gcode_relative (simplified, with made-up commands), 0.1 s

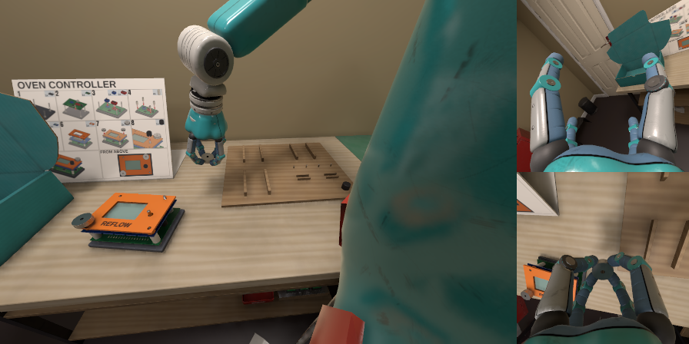R 436 -297 122, 24 -1 -97, -97 6 -24, 23, tips 0 -18 123, 18 0 122, 0 18 122, -19 0 122. L 344 406 368, 95 -31 -7, -29 -94 17, 126, tips 0 73 123, 73 0 123, 0 -73 123, -73 0 123. Base. Head -55 36. Camera 126 -72 342, 46 -66 -59, -82 -57 0

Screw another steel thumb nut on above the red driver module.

T1 G91 G1 X3.1 Y12.9 Z0.0 A-1.3 B0.9 C7.1 S8.9
